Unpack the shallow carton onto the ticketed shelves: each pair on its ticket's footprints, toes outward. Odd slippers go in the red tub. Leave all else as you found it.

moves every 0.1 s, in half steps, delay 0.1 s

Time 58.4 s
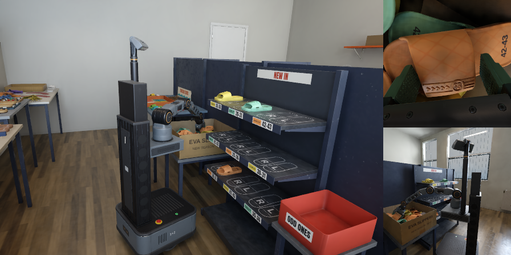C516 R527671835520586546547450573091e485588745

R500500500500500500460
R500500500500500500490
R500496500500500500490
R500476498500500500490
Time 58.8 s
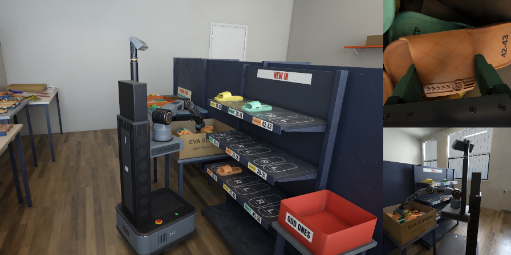C516 R527671835520586546547450573078e485588745

R500454496
R500436494
R500434494
R500456496
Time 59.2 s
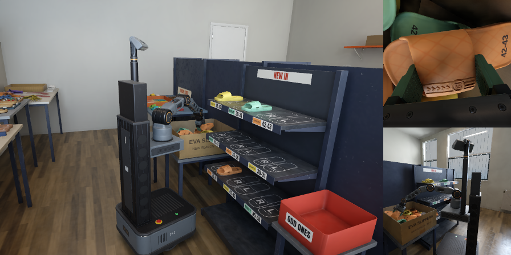C516 R527661835520586546547450572078e484581744

R500484498
hold
hold
R500474498
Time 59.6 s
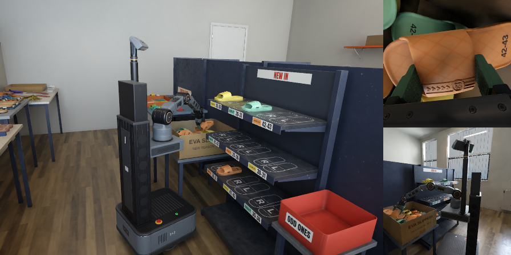C516 R527657834520586546548450573078e484577743

R500448496
R500430494
R498430494500498500500
R492418494500496500500
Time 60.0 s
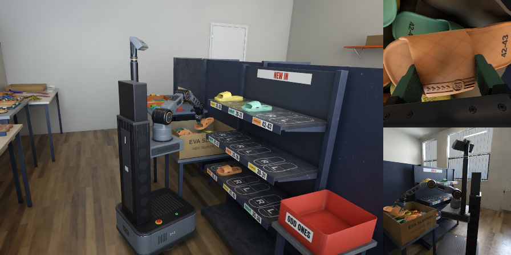C516 R527647833520586546547450573078e483570741

R482408492498496500500
R464396490494490500500
R448390488492486502500
R432390483492482502500
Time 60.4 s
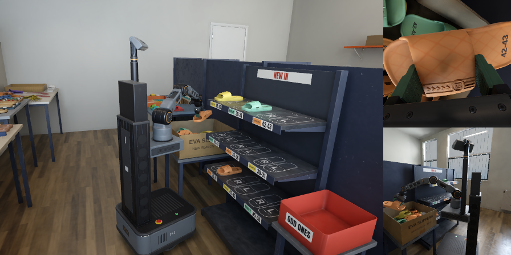C516 R521626832517588545543452577078e479559737

R422396479490478500500
R414402475488476500500
R410406473488478502500
R406410469488478502500
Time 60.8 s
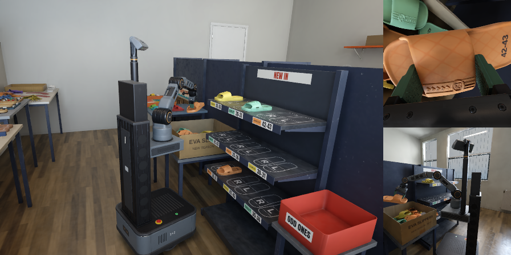C516 R504604827510591540530459586078e471546730

R404412467488476502500
R402414463488476504500
R402414461488476506500
R404414459490476506500
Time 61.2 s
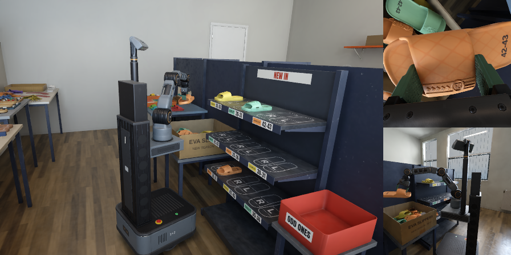C516 R484585819502594533516467593078e463536722

R404414457492476508500
R404414455494474508500
R404416455496472508500
R404416453498472510500
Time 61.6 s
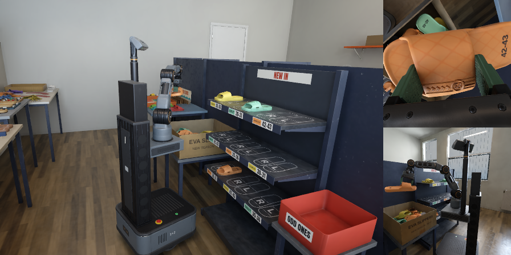C516 R463567810491596527499473596078e456531714

R404416451500470510500
R404418447502468512500
R406420447502466512500
R416426447504466510500
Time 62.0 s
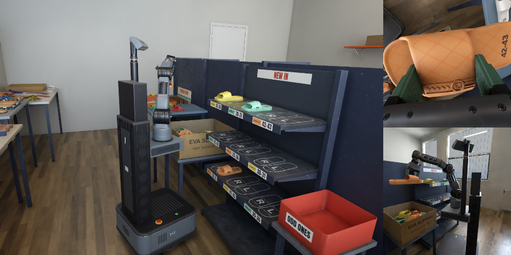C516 R442549799478595524480472594078e452527707

R426434451504470510500
R442448459502476510500
R458462468502480508500
R476480482
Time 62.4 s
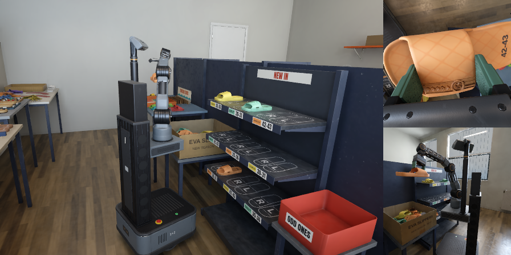C516 R428536789468592520463468587078e449525702

hold
hold
hold
hold
B498500495
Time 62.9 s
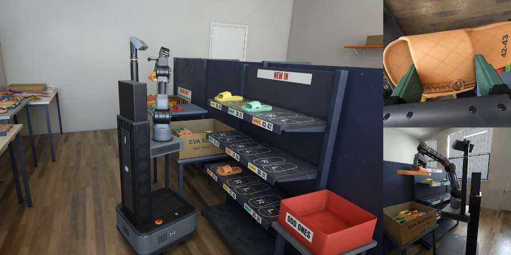C516 R426535787466592520461467586078e449524701

B493500485
B488500472
R502498498 B484501461
B480501451
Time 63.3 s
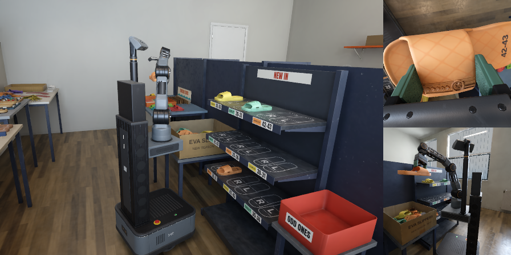C516 R429535786467592521464467588078e448524699

R502498500 B476501443
B472502436
B470502430
B468502426
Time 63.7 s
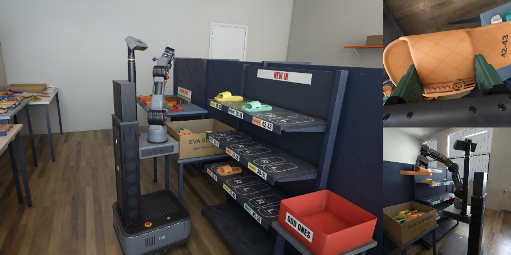C516 R441535781471592526480467592078e445524691

R502500499 B466502424
B465503420
B466503420
B467503423
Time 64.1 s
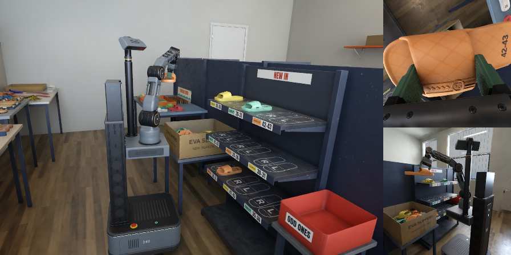C516 R455535769478592532501467594078e438524681

B469502429
B471502433
R500498500 B473502439
B476502445
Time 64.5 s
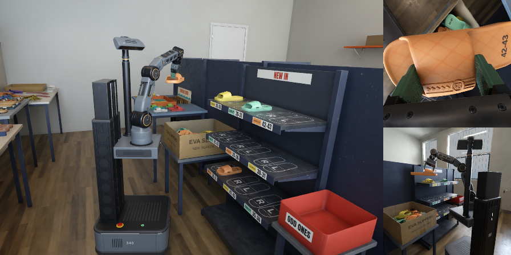C516 R466535755485592537522467592078e430524674

B480501456
B485501466
R499500501 B489501476
B494501485
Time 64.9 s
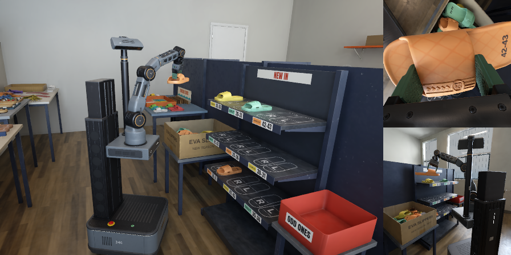C516 R471535746491592538535467588078e424524670

R499500501 B500501493
B507501493
B514500486
B521500476
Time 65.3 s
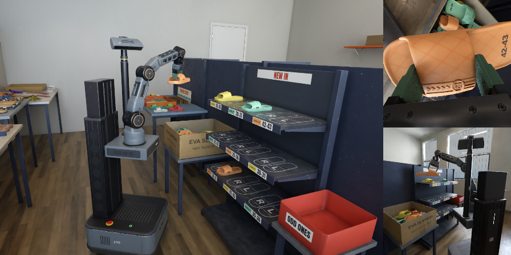C516 R473535744492592538537467587078e424524669

R504498498 B528500467
B535499460
B541498452
R502500497 B548498447
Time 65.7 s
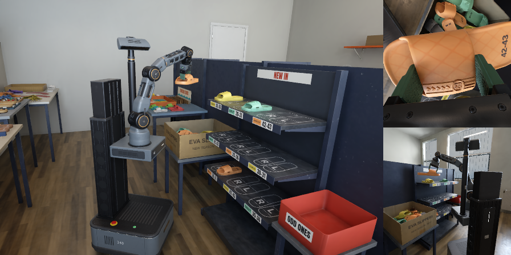C516 R491535735495592539544467584078e437524664

B553497443
B558496438
B562496434
B566495433
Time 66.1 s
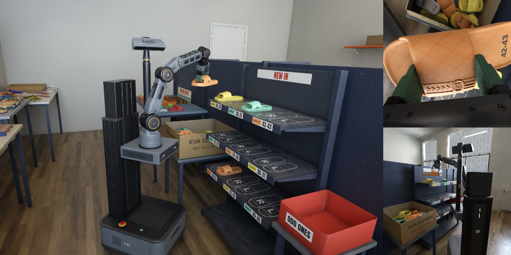C516 R525535713501592539557467575078e460524652

R501498498 B569495430
B571494428
B572494428
B572494428
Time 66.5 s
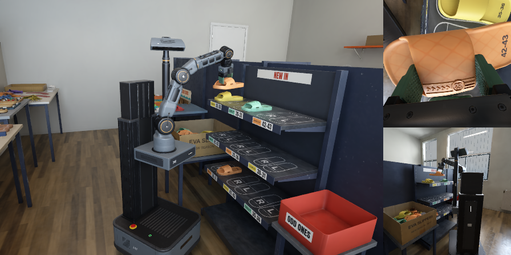C516 R563535676509592538572467562078e487525630

B572495431
B571495432
B569495432
B566495434
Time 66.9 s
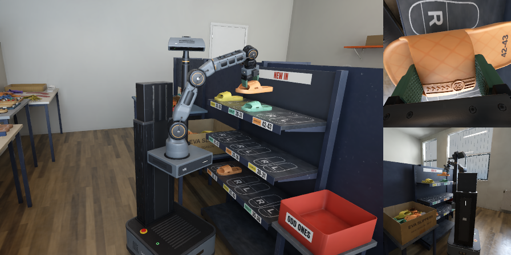C516 R594535630517592535583467545078e509525602

B562495440
B558496445
B553496450
B548497454
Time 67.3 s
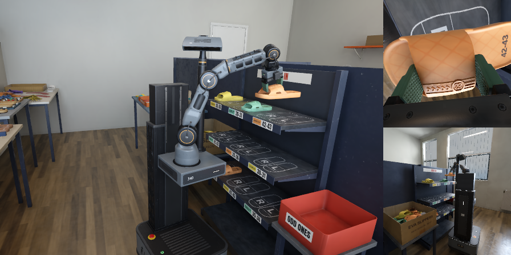C516 R612535584524592531590467528078e524525573

B542497460
B536498467
B529498474
R499498502 B521498482
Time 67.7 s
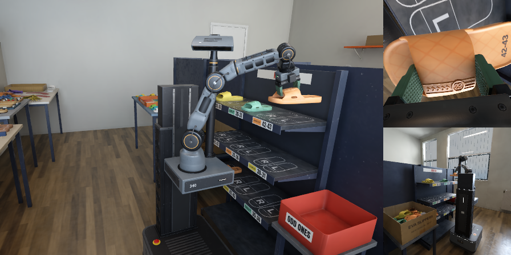C516 R620535551528592528593467515078e530524552

B514499489
R498498507
R499500504
hold
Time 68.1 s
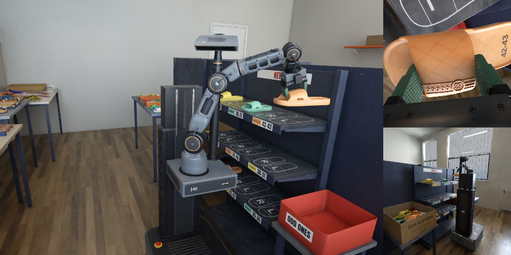C516 R621535540529592527594467512078e532524545

hold
hold
hold
hold
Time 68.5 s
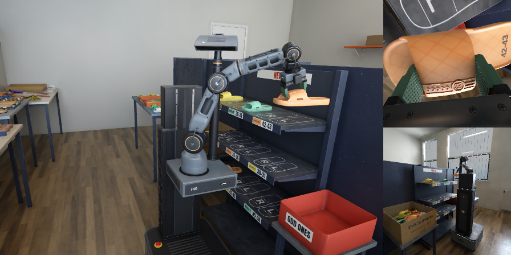C516 R621535541529592527594467512078e532524545

hold
hold
B500500500
E507500
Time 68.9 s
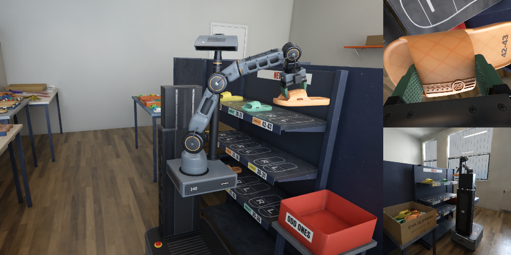C516 R621535541529592527594467512078e532524545

E524500
E549501
E577502
E603502
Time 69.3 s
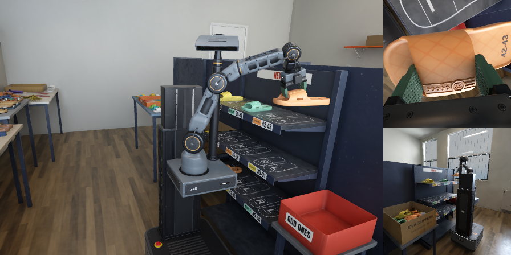C516 R621535541529592527594467512078e532524545

E627503
E647503
E662503
E671503
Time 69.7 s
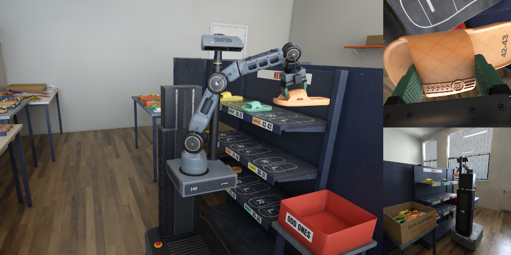C516 R621535541529592527594467512078e532524545

E675504
E674504
E666503
E653503
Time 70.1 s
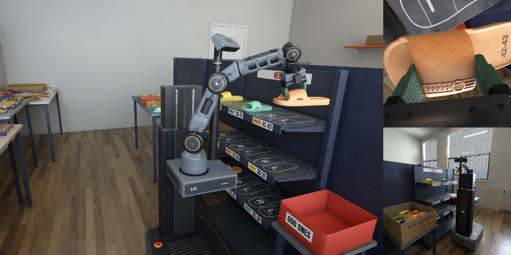C516 R621535541529592527594467512078e532524545

E635503
E613502
E587502
E558501
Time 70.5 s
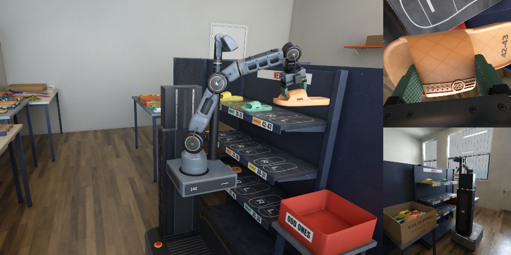C516 R621535541529592527594467512078e532524545

hold
hold
hold
hold
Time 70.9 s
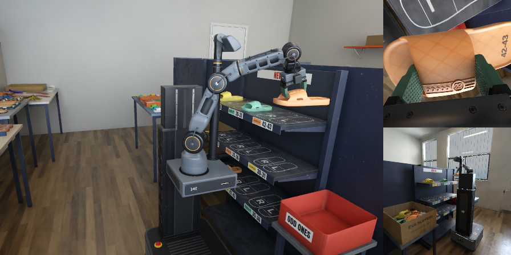C516 R621535541529592527594467512078e532524545

hold
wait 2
R506504524500492500500
R510508553501484502500
R513514578501478502500
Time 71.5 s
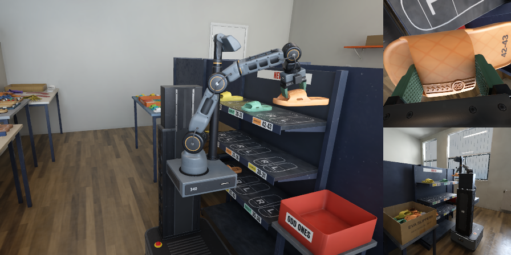C516 R622535544528592528593467515078e532525545

R515520589503474503500
R514528593503474503500
R514532585501476502500
R511536557501484502500
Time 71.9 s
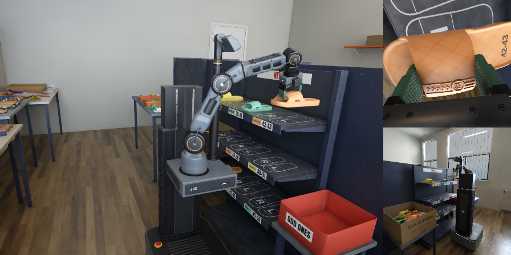C516 R625541563519592533590470532078e536526549

R513534528
R507522510
hold
hold
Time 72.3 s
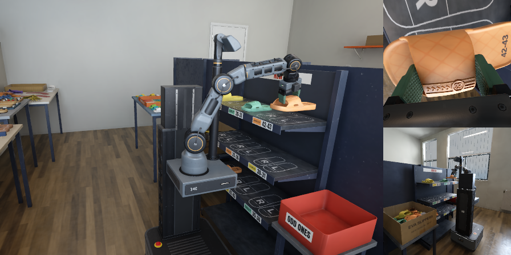C516 R627547569517592535588470536078e538527551

hold
hold
hold
R503520503
R509542507500498500500
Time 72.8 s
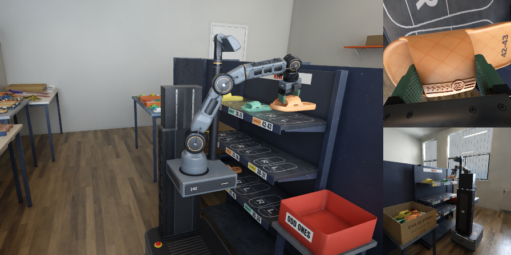C516 R627547569517592535588470536078e538526551

R510552507
R510550507
R507540506
R503528503
